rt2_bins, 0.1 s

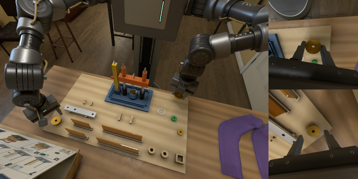R 658 -290 861, -4 -8 -100, 87 -50 0, 60. L 381 253 881, -8 2 -100, 29 96 0, 43. Base. Camera 829 128 1442, -59 -14 -80, -26 96 2

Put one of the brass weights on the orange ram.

0 128 128 128 128 128 128 116 130 123 148 128 127 120 169 128 128 128
